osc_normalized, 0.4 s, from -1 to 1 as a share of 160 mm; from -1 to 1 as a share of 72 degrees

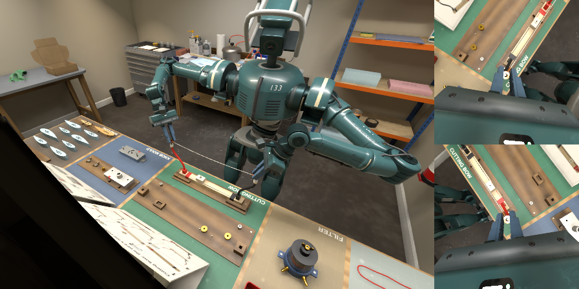R 353 -296 215, 18 44 -88, 92 -38 0, 14. L 353 110 216, 18 -44 -88, -92 -39 0, 14. Base. Camera 857 238 740, -68 -40 -62, -52 86 1

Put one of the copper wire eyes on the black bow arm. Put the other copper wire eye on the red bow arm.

[0.001, 0.002, -0.064, 0.000, 0.000, 0.000, 1.00, 0.003, -0.002, -0.064, 0.000, 0.000, 0.000, 1.00, 0.000, 0.000, 0.000]
